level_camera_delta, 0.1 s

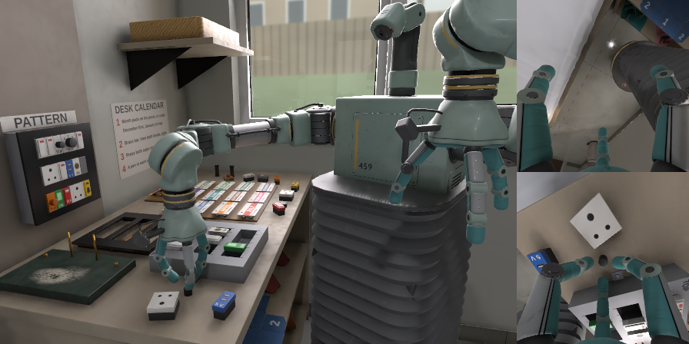R -152 357 589, 0 100 0, -39 0 92, 32, tips 0 -24 147, 21 12 147, -21 12 147. L 269 170 438, 0 100 0, -71 0 70, 142, tips 0 82 147, 71 -41 147, -71 -41 147. Base. Camera 398, -1 24 97, 100 3 0

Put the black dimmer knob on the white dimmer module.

R500503500500500500501t500500500i499499500m500500500 L500500500500500500500 B500500500
